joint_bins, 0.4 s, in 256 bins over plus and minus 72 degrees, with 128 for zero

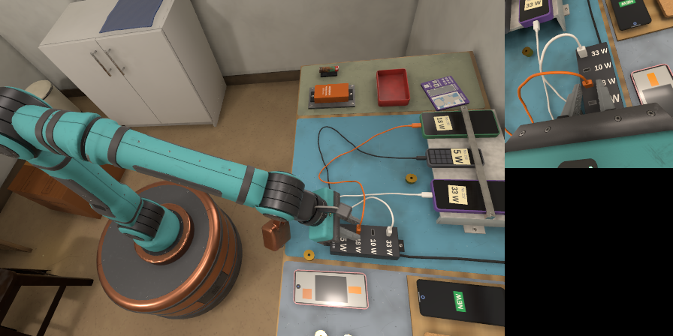R joints 19 4 110 10 25 167, 778 -224 872, 63 -14 -76, -22 -98 0, 28. Camera 690 -446 1568, -17 52 -84, 97 -7 -24

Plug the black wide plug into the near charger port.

127 125 128 124 130 127 64
